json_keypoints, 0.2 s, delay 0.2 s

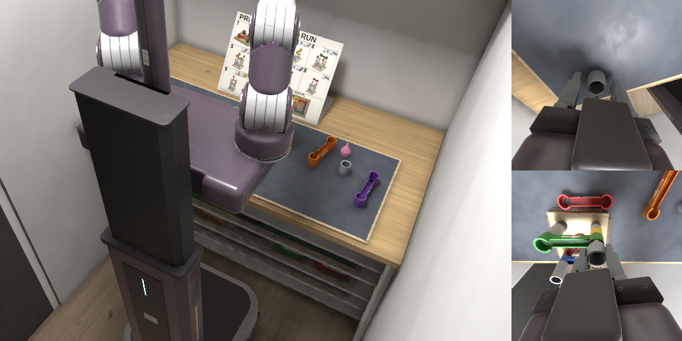R 384 -62 193, -1 0 -100, 20 -98 0, 33. L 282 354 44, 0 -1 -100, -56 -83 1, 56. Base. Camera -679 -491 1111, 64 27 -72, 45 -89 6
{"right": {"points": [385.5, -61.1, 313.1, 379.0, -35.7, 193.1, 389.5, -87.4, 193.1]}, "left": {"points": [282.8, 355.1, 163.8, 261.2, 322.7, 44.1, 303.5, 386.0, 43.6]}, "base": [0.0, 0.0, 0.000]}

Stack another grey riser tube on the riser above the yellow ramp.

{"right": {"points": [383.7, -61.7, 299.1, 378.6, -41.1, 179.1, 387.1, -82.9, 179.1]}, "left": {"points": [282.0, 353.7, 159.3, 276.0, 344.9, 39.2, 288.0, 362.8, 39.3]}, "base": [-0.1, 0.0, 0.000]}
